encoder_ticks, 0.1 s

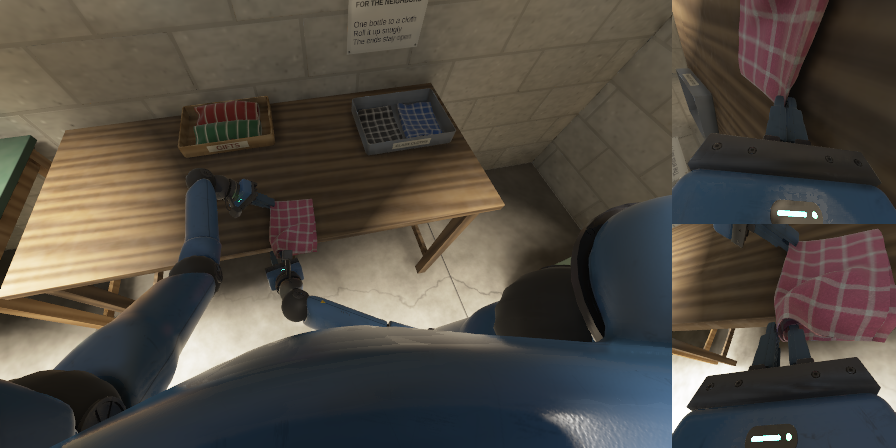R joints -59 -6 95 -52 -50 -109, 431 107 7, 84 24 -49, 21 -97 -11, 17. L joints 6 33 52 45 -91 -7, 619 112 20, 0 -71 -71, 0 71 -71, 4. Torso joints 682. Base. Camera 94 -12 770, 47 -9 -88, -19 -98 0
1379,1979,3125,1462,1485,812,17,2114,2422,2644,2558,1017,1966,4,682,0,0,2048

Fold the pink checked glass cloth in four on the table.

1382,1944,3176,1530,1500,748,17,2114,2422,2644,2558,1017,1966,1,682,0,0,2048
